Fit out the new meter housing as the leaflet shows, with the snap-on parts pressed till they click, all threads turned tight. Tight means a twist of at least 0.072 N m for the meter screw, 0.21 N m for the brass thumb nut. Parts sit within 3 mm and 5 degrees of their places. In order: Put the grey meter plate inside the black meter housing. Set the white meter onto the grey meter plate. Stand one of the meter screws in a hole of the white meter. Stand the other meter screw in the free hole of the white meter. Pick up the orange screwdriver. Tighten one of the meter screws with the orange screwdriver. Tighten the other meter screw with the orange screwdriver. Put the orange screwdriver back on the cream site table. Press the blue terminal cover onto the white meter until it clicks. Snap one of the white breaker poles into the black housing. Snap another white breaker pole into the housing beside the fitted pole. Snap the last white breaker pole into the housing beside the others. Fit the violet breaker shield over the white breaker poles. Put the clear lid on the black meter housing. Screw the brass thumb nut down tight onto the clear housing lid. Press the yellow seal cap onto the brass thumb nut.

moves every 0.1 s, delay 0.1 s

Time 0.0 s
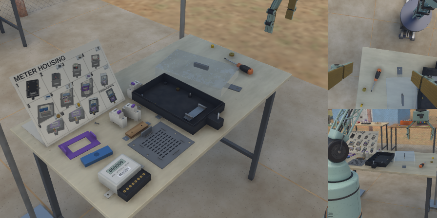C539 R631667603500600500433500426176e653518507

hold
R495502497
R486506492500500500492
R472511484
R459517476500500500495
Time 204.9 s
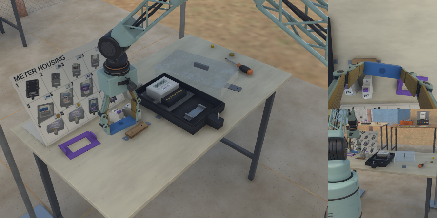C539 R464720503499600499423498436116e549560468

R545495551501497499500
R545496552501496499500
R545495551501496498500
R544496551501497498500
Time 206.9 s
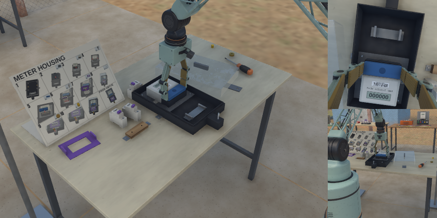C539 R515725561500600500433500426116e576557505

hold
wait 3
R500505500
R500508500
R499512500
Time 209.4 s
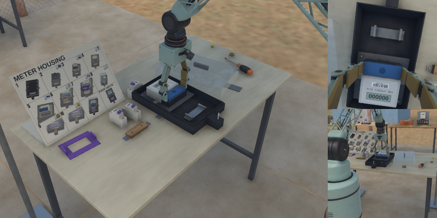C539 R515725561500600500433500426130e576556505

hold
hold
R500491500
R498482499500499500497
R490479494500492500500
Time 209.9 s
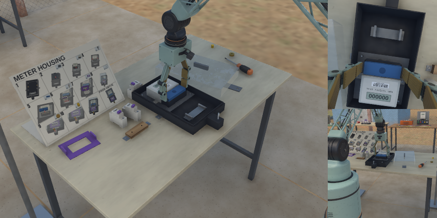C539 R515723561500600500433500426130e577554504

R480486488500485500493
R469493481500476499500
R462497476500470499496
R456499474500467500500
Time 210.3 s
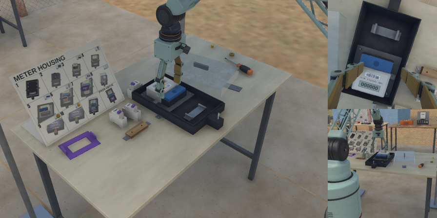C539 R505717555500600500455500411120e572555498

R456500473500466500495
R456499473500466501500
R456500473499467501495
R456500474499467501500
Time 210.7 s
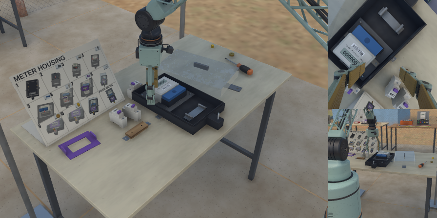C539 R489717545501600501497501400114e564559492

R456499474500466501496
R456498473500466501500
R458499474500468501497
R463501478500472502500
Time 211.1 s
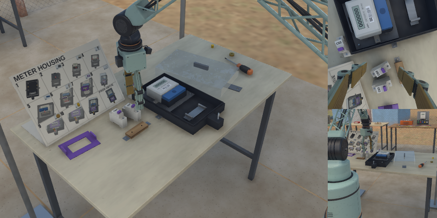C539 R468716533502600500551500414102e552567483

R470500482499477502500
R479499488499484502500
R486500492500490501500
R494500496500495501500
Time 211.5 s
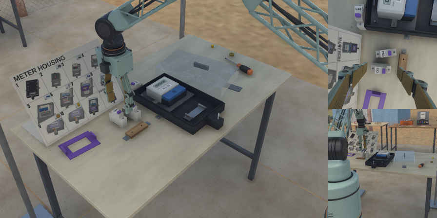C539 R457716526501600500573499432101e547572480

hold
hold
R500500500
R499502500
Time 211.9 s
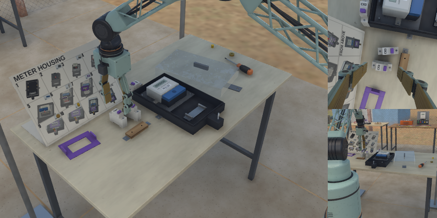C539 R456716525500600500576500435101e547572479

R499507501
R499513501
R499518500
R500519500
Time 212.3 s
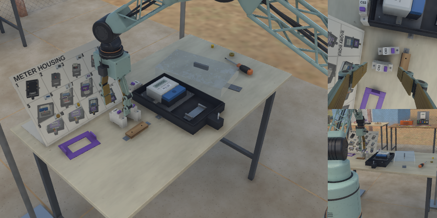C539 R455720526500600500576500435101e545575480

R500519500
R500519500
R500518500
R500515500
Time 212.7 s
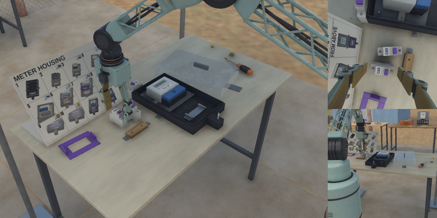C539 R455728525501600500576500435101e543580481

R500509500
hold
hold
R500499500500500501460
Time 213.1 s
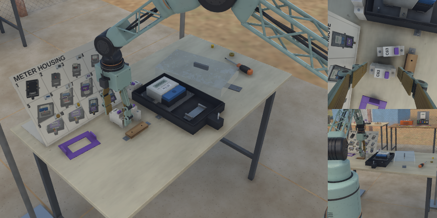C539 R455731525500600500576500435101e543581481

R500500500500500500460
R500500500500500500460
R500501500500500500460
R500500500500500500460
